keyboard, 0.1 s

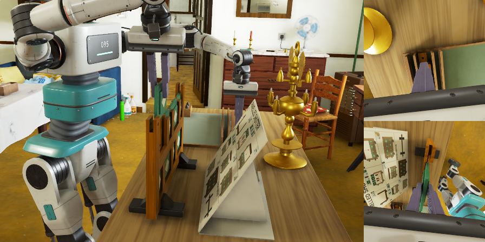R -50 213 961, 4 96 29, -99 0 14, 17. L 233 443 1457, 0 100 0, -99 0 11, 0. Base. Camera 546, 1 29 96, 100 -3 0

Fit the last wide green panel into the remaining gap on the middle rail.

R> a2 s3 e1 x16 L> f10
